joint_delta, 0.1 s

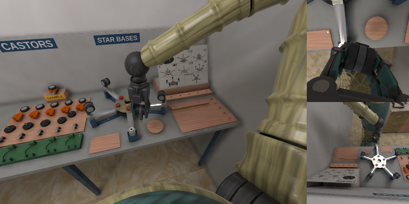R joints 150 36 37 132 -56 -57 -85, 521 -145 206, 0 1 -100, -52 -86 -1, 44. Torso joints 576. Base. Head -24 42. Camera 127 -34 624, 68 -30 -66, -40 -91 0

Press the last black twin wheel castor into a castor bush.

R479480537500502498440481 B500500500 E501500
